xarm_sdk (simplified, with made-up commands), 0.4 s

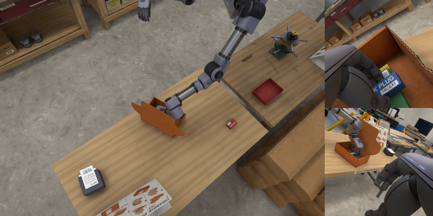R 511 -168 1126, -11 29 -95, 36 90 24, 46, tips 15 16 124, 23 77 126, 5 77 125, -14 77 122, -35 78 110. L 503 457 852, 0 -1 -100, -78 63 -1, 21, tips 15 -26 124, 22 -62 126, 5 -62 125, -12 -62 122, -30 -57 109. Base. Camera 643 1031 2190, -11 -42 -90, -99 15 5
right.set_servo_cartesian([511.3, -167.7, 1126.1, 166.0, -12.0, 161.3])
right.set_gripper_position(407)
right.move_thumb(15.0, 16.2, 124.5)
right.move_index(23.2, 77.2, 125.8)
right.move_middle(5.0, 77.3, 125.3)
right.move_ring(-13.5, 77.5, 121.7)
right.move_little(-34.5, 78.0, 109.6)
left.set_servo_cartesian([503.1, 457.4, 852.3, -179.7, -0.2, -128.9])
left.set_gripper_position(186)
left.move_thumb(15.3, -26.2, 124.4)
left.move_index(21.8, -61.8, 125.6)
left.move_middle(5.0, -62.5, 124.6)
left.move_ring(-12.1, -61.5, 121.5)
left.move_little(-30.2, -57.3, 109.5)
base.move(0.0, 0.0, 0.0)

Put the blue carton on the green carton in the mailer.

right.set_servo_cartesian([511.1, -167.9, 1126.0, 166.0, -12.0, 161.3])
right.set_gripper_position(408)
right.move_thumb(14.9, 16.3, 124.5)
right.move_index(22.9, 77.4, 125.8)
right.move_middle(5.0, 77.3, 125.2)
right.move_ring(-13.7, 78.1, 121.4)
right.move_little(-34.1, 78.0, 109.6)
left.set_servo_cartesian([501.9, 457.1, 850.9, -179.9, 0.0, -128.9])
left.set_gripper_position(230)
left.move_thumb(15.2, -22.5, 124.5)
left.move_index(21.9, -65.4, 125.8)
left.move_middle(5.0, -65.5, 124.8)
left.move_ring(-12.2, -64.8, 121.6)
left.move_little(-30.2, -59.3, 109.5)
base.move(0.0, 0.1, 0.0)
